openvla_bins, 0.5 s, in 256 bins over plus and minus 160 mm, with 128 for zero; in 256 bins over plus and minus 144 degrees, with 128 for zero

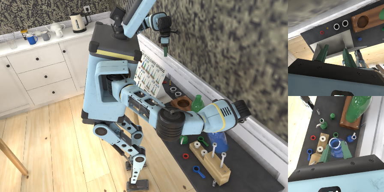R 352 149 988, -17 43 89, 63 -65 43, 32. L 152 -297 1365, 11 79 61, -16 62 -77, 48. Base. Camera 941, -11 -79 -61

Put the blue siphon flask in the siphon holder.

164 130 123 132 128 143 1 128 128 128 128 128 128 110 128 128 128
